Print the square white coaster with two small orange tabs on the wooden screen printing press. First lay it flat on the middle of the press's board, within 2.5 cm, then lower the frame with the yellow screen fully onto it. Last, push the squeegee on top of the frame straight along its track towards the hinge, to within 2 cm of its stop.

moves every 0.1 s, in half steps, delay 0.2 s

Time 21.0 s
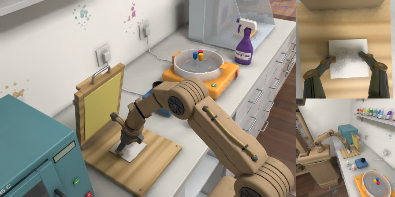C537 R470675414471592526559496581069t500462622i510536623m490555622e516590370

R502478501m500507500
R502478501t500494500m500501501
R502486501t500499500m500497500
Rt500501500m500495500
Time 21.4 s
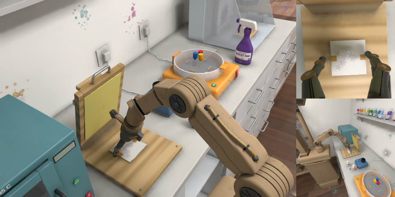C537 R470671414471592526559496581098t500446622i510551623m490564623e517588369

Rm500495500
Rm500496500
Rm500496500
Rm500496500
R502500504m500496500
hold
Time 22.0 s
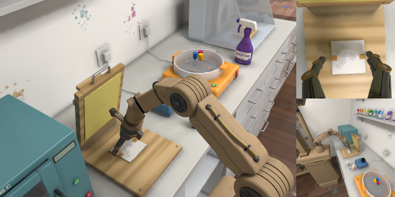C537 R470670414471592526559496581092t500447622i510552623m490555623e517588368

hold
hold
R504486501503492500500t500505500i500494500m500495500
R507472497507484500500t500510500i500489500m500490500
R510456497510476500500t500511500i500488500m500489500
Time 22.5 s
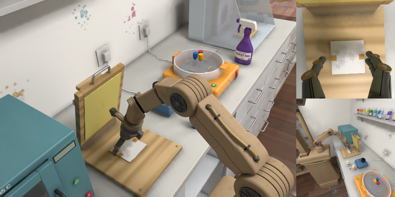C537 R470670414471592526558496581091t500447622i510552623m490552623e518587368

R511446495513472499500t500509500i500488500m500489500
R511442495514468501500t500506500i500488500m500489500
R514442495514468501500t500505500i500488500m500488500
R514442495516468499500t500505500i500488500m500488500
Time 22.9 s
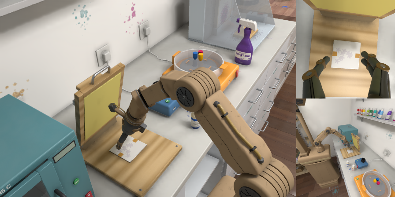C537 R472660413466590528542488590067t500458622i510538623m490540623e523579364

R511440495516468499500t500507500i500488500m500488500
R510440497516470499500t500508500i500488500m500488500
R508442499517470500500t500509500i500489500m500488500
R507442500518468498500t500512500i500495500m500494500
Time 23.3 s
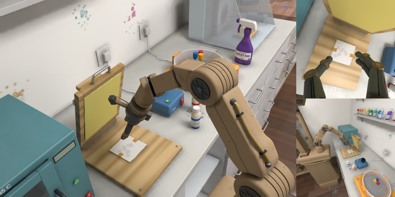C537 R474646412459586529519477595047t500465622i510525623m490527623e529572359

R504442501518470498500t500512500i500496500m500494500
R500438503518470498500t500512500
R499434504518470498500t500503499i500495499m500495499
R497432508518472498500t500502500i500499500m500498500
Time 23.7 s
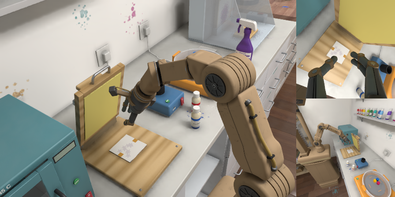C537 R475633411453583531497463593025t500478622i510517623m490518623e534568354

R493430510521472498500t500502499i500499499m500498499
R489426512521472498500t500508498i500496499m500495499
R488426513521472498500t500501500i500501500m500501500
R485426517523472499500t500503499i500497499m500498499
